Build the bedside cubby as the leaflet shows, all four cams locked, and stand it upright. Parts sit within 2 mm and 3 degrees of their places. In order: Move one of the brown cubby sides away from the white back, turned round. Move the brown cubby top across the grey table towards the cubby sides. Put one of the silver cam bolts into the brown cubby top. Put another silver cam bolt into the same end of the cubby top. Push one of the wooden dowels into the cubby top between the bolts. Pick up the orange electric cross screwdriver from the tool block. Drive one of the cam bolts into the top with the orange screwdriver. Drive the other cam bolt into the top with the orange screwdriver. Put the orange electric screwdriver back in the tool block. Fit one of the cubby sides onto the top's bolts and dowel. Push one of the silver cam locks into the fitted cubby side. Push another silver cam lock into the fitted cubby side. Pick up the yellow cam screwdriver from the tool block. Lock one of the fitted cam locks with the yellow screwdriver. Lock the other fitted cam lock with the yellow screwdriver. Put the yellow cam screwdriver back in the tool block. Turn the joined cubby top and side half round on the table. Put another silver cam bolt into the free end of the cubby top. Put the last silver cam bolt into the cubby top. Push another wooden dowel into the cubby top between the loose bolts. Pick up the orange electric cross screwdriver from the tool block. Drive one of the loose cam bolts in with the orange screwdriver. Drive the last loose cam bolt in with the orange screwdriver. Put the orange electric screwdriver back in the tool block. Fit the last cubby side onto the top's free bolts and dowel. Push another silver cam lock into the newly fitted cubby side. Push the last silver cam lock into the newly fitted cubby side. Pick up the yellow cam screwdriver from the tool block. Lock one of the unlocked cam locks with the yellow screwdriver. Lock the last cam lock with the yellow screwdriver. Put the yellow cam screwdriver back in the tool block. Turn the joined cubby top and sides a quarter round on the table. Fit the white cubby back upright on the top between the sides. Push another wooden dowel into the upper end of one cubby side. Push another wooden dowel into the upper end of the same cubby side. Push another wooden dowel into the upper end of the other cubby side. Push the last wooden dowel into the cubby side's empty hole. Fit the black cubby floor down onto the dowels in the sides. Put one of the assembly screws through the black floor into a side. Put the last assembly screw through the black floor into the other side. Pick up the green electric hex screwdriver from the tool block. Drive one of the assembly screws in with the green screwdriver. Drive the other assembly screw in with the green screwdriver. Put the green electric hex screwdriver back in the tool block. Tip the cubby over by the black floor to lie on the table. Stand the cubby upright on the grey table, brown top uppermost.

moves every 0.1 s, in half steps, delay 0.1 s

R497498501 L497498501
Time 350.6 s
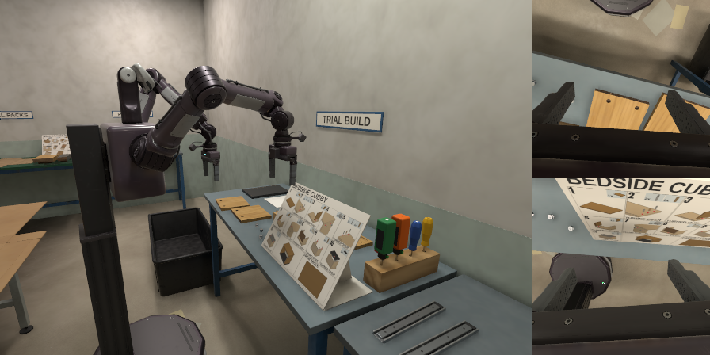C513 R513559495500600500557500417110e456480445 L433574567500600500444500583110e367462586

R496496500 L497496501
R496488500e504490505 L497488501e504490500
R497476501e504478505 L496478500e504478500
R497466501e504468505 L496468500e507468500
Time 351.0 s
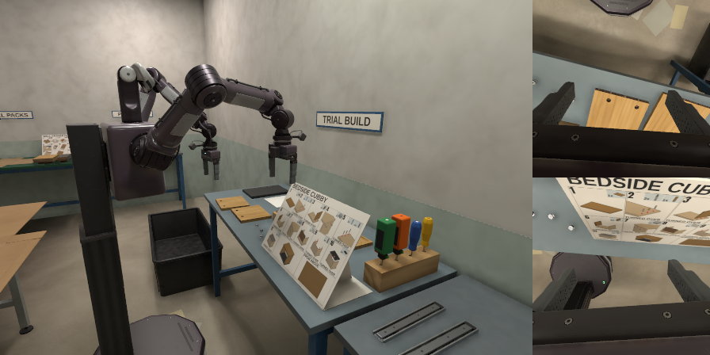C513 R513557495500600500556500417110e456479445 L434572567500600500444500583110e367461586

R496458500e503460507 L497460501e504462500
R494450501e500456507 L497452501e500458500
R496448502e500456507 L497450501e498458499
R497452501e502458508 L497452501e500460500
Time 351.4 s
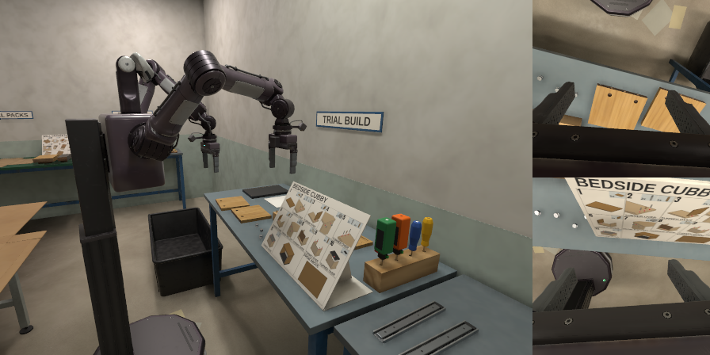C513 R513548495500600500556500417110e456471445 L433563567500600500444500583110e367453586

R497460501e504462505 L497458501e504462500
R497460501e504462505 L497460501e506462499
R497458501e503460507 L497460501e504462500
R496460500e502460504 L497462501e504462500
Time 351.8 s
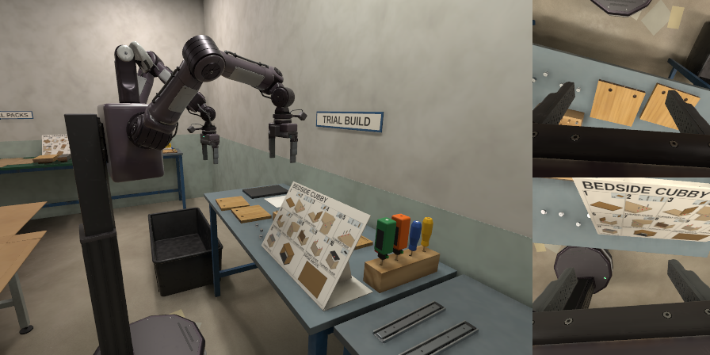C513 R513538495500600500556500417110e456462446 L434553567500600500444500583110e366444586

R496458500e502460504 L496460500e504462500
R497456501e503460507 L496458500e503460499
R497458501e504460505 L497458501e506462499
R496460500e504460505 L497460501e506462499
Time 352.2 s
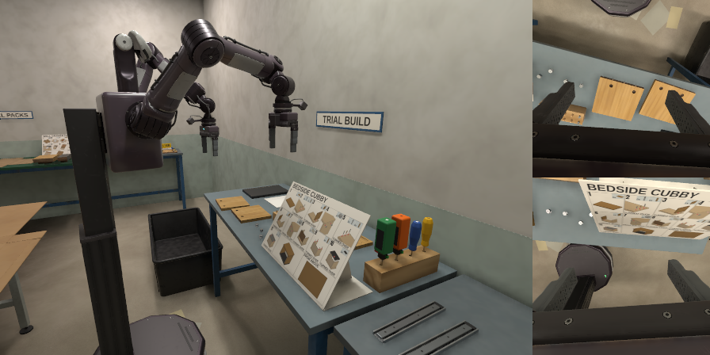C513 R513529495500600500556500417110e456453446 L433544567500600500444500583110e366435586

R496460500e504460505 L497460501e504462500
R497458501e504460505 L497460501e504462500
R496458502e504462505 L497460501e504462500
R494458501e503462507 L494460501e504462500
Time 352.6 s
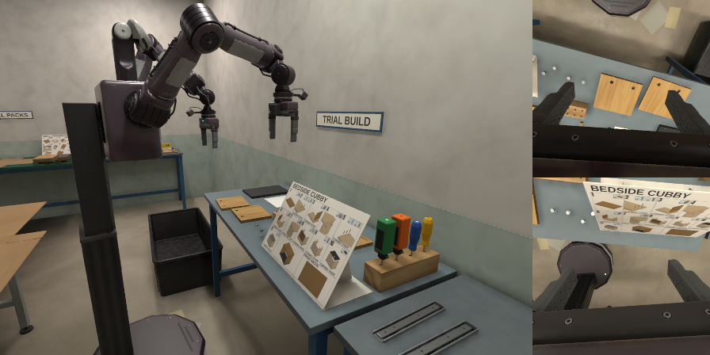C513 R513520495500600500556500417110e456444446 L434536567500600500444500583110e366426586

R496460500e503460507 L494460501e504462500
R496460500e504460505 L497460501e506462499
R497460501e504460505 L497460501e506462499
R497462501e506462506 L497464501e509462501
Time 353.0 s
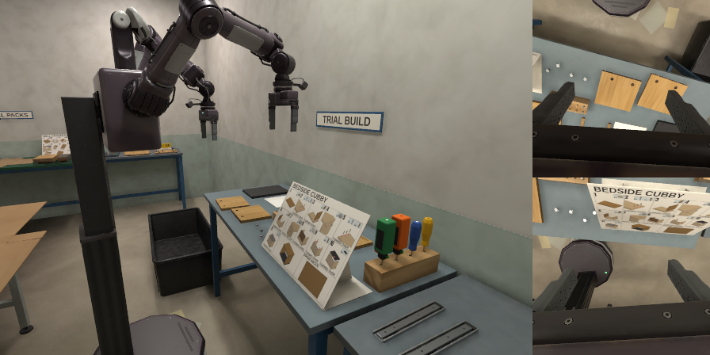C513 R513512495500600500556500417110e456435445 L434527567500600500444500583110e366417586

R496472500e508466503 L496472500e513464501
R494482501e505478503 L496482500e512478500
hold
hold
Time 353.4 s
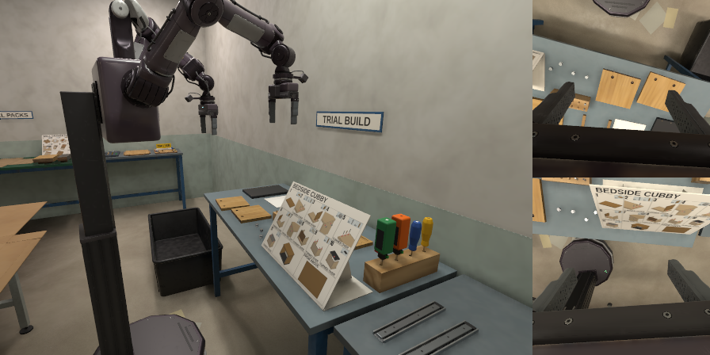C513 R513507495500600500557500417110e456428445 L433522567500600500444500583110e368410586

R497496501
hold
hold
hold
R497496498
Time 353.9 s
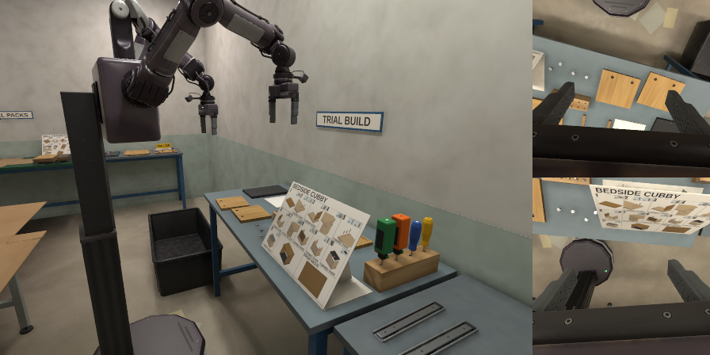C513 R513507495500600500556500417110e456428445 L433522567500600500444500583110e367410586

R497496493
R499494487501502498500
R501494479
R501492472502504497500
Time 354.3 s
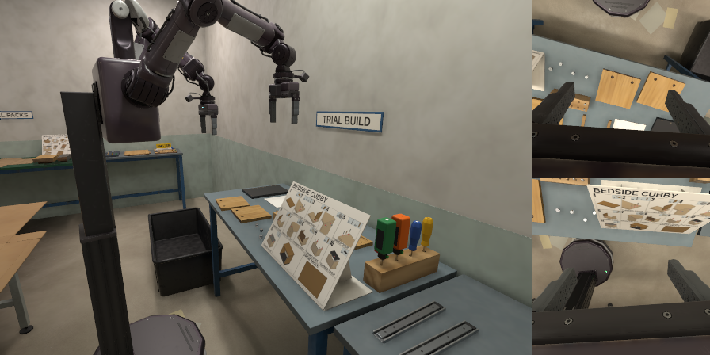C513 R514506493500600501556500417110e456428444 L434522567500600500444500583110e367410586

R502492466504504498500e488500481
R504492460504504498500e487498480
R503492457504504498500e487502475
R501494453504506498500e485508472 L496500502
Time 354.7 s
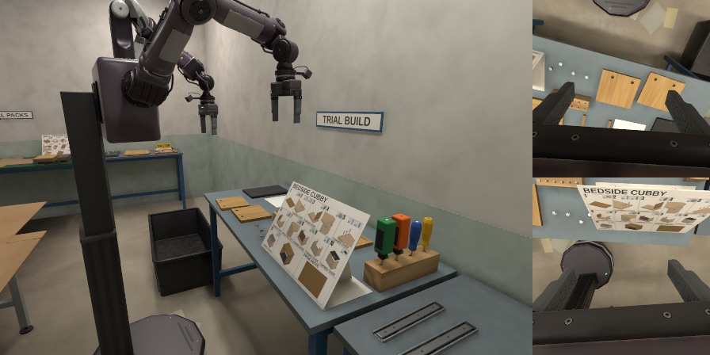C513 R515505485502600503553502415110e453428439 L433522567500600500444500583110e367410587

R500498448504506498500e483512468
R496502446507504497500e481514462
R494506446508504498500e480516461
R491510447509504501500e481520462
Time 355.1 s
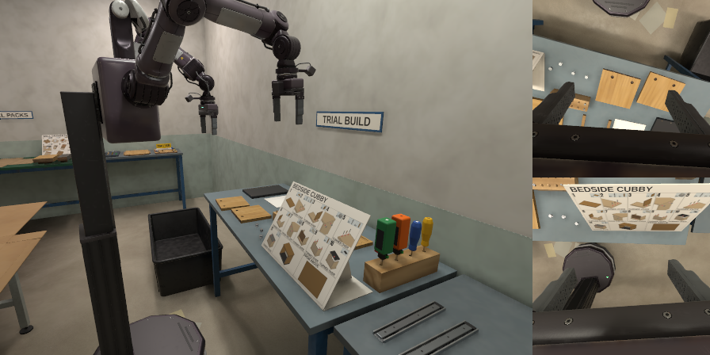C513 R516505473504600508550505414110e448431430 L434522567500600500444500583110e367410587

R487516449509504501500e484526462
R486522455512502500500e483532459
R483530463513498501500
R479536470512496503500
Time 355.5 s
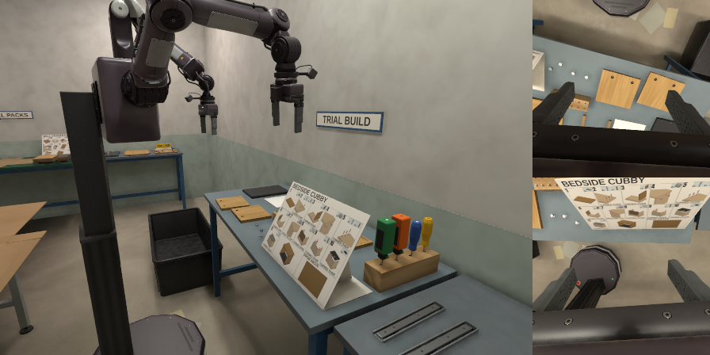C513 R514510462503598517549513414110e443437420 L433522567500600500444500583110e368410587

R478540479512496503500
R476544489514494504500e494550468
R473548502517490503500e499558471
R473552516517486503500e503562476
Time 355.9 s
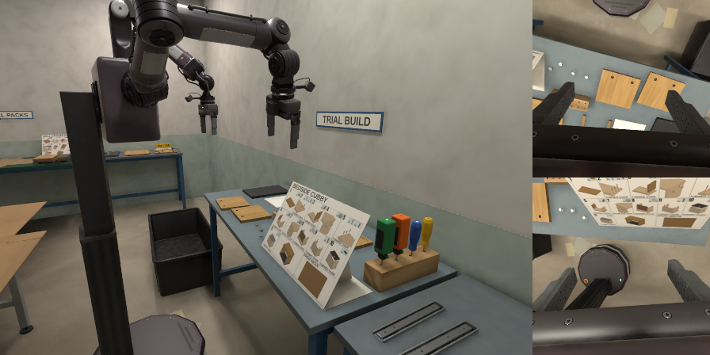C513 R509520459499596528552524418110e440447412 L433522567500600500444500583110e368410587

R473552528517482503500e511558486
R473550540515480502500e515560491
R471546550515478502500e519564493
R470542562516474501500e525560502
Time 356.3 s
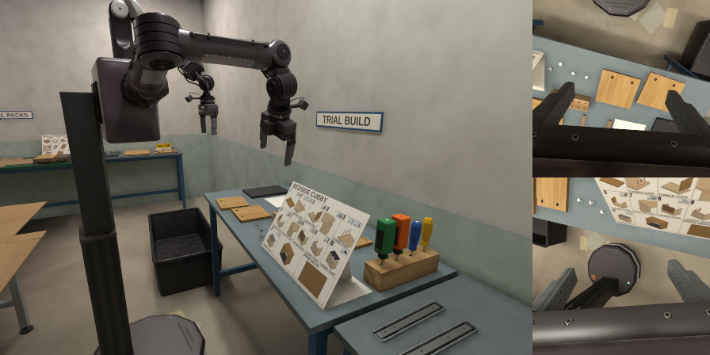C513 R504532466493592539562535430110e441460407 L433522567500600500444500583110e367410587

R470538571514470500500e531556508
R469534575513468499500e537552516
R470526578512466496500e538544522
R469520580510464495500
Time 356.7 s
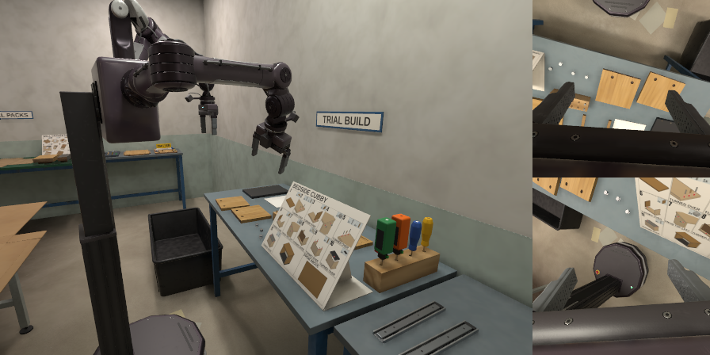C513 R499540481483587546576542450110e447472409 L433522567500600500444500583110e368410587

R468514577509464494500
R469508575508464491500e542522534 Le507502500
R470504571505462489500e541510536
R472498570502458485500e546502543
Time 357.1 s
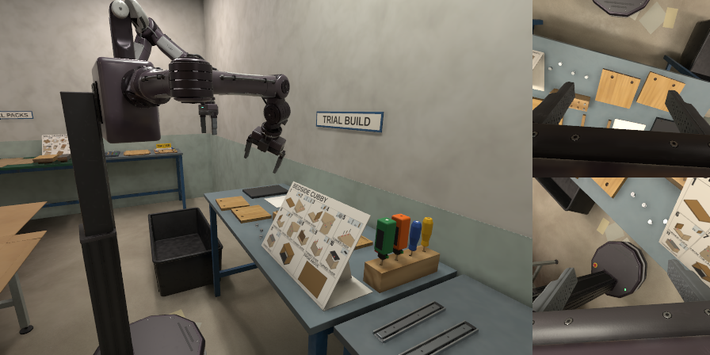C513 R493543497475585546588540475110e455479414 L434522567500600500444500583110e367410587

R473498561500460486500e543496544
R475496551499462487500e539490543
R479494541498464485500e534480540 Le504506498
R484492533495466482500e530472538
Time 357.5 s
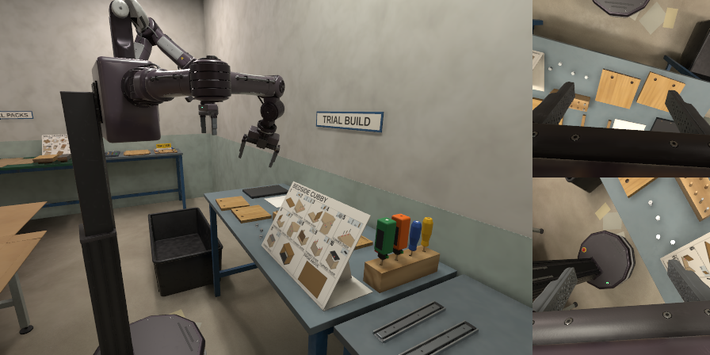C513 R488543510471588537595529505110e464478423 L433522567500600500444500583110e368410587

R489490524493468481500e528472539
R491490518492470483500e524468541
R495490511492472483500e518464535
R501488506490474482500e514462530
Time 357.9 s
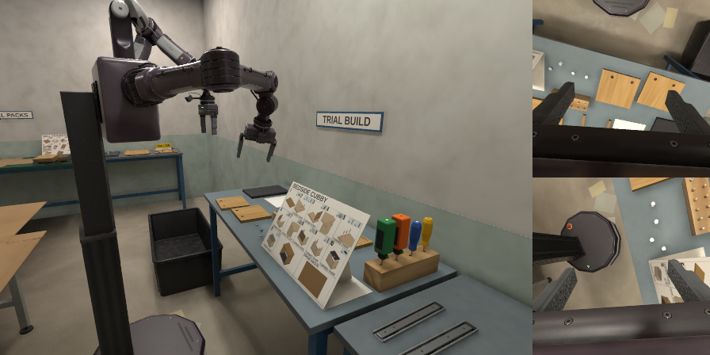C513 R486542515476594525595517527110e469471431 L433522567500600500444500583110e368410587

R503486502489476484500e511458531
R507486497489478484500e508458529
R509486494489482484500e504462524
R510486492491484485500e502466523
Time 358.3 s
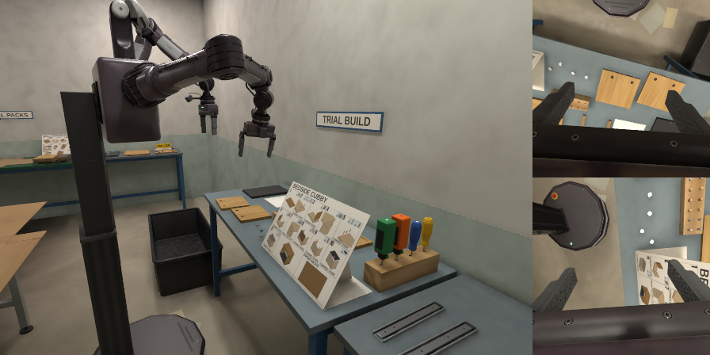C513 R488539515485598514590508542110e471462437 L434522567500600500444500583110e367410587

R509486489490486486500e500466519
R510486488491488487500e498468518
R511486490492490490500e498470518
R509488489492490490500e498474515
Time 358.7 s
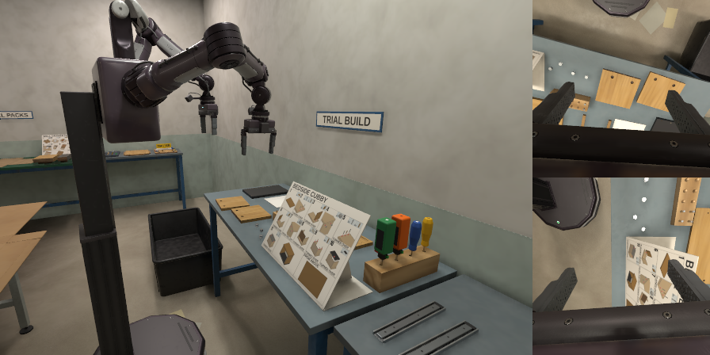C513 R491536513494600505585502552110e470454441 L433522567500600500444500583110e368410587

R506490490494492491500e497478512
R505490492494496494500e498482511
R503492495496496495500e498484511
R500494496498498496500e500494507
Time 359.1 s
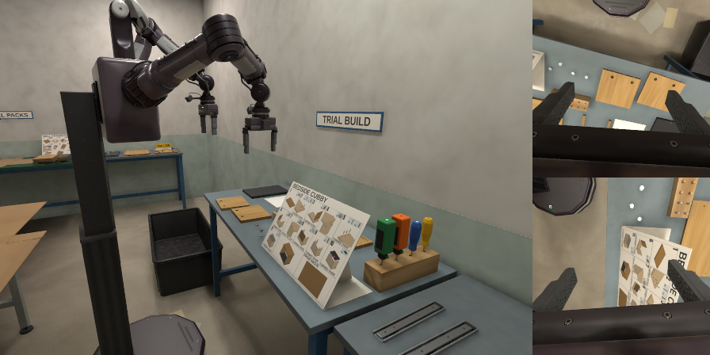C513 R493534511499600501583501555110e470450442 L433522567500600500444500583110e368410587

Re501498506
hold
R497498501
hold
hold
